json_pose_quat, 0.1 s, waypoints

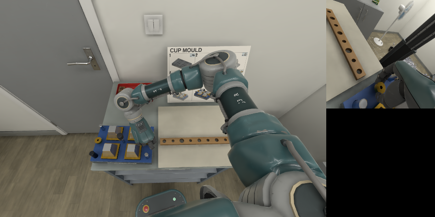R 365 -26 64, -1 -1 -100, -96 -27 1, 19, tips 8 29 123, 24 59 125, 8 67 126, -10 41 57, -21 40 52. Base. Head -16 55. Camera 125 -25 647, 55 -15 -82, -27 -96 0
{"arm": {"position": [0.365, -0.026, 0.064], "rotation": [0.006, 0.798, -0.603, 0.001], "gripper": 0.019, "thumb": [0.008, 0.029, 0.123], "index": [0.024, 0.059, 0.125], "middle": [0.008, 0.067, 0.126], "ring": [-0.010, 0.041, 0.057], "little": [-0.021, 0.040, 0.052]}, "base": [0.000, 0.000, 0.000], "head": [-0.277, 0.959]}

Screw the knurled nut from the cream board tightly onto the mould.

{"arm": {"position": [0.363, -0.022, 0.064], "rotation": [-0.001, 0.567, -0.824, 0.003], "gripper": 0.000, "thumb": [0.023, 0.053, 0.115], "index": [0.022, 0.050, 0.121], "middle": [0.005, 0.050, 0.119], "little": [-0.021, 0.041, 0.052]}, "head": [-0.276, 0.955]}
